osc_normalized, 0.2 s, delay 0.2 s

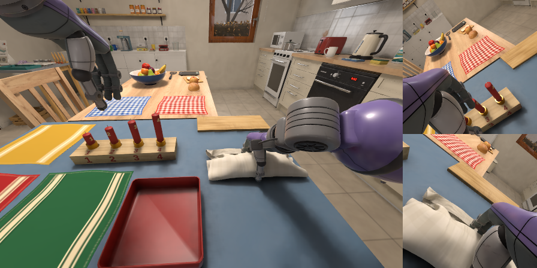R 520 -170 24, 0 -1 -100, 100 3 0, 84, tips 16 -4 124, 21 103 125, 4 88 126, -13 86 122. L 495 158 243, 0 0 -100, -100 -1 0, 30, tips 15 -24 124, 21 -69 125, 4 -70 125, -13 -70 122. Base. Camera 235 -4 335, 82 -4 -57, -5 -100 0

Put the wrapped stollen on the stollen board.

[0.000, 0.000, 0.000, 0.000, 0.000, 0.000, -0.47, 0.000, -0.006, 0.000, 0.000, 0.000, 0.000, 0.005, -0.009, 0.001, -0.001, -0.006, 0.001, 0.000, 0.000, 0.000, 0.000, 0.000, 0.000, 0.35, 0.000, 0.000, 0.000, 0.000, 0.000, 0.000, 0.000, 0.000, 0.000, 0.000, 0.000, 0.000, 0.000, 0.000, 0.000]
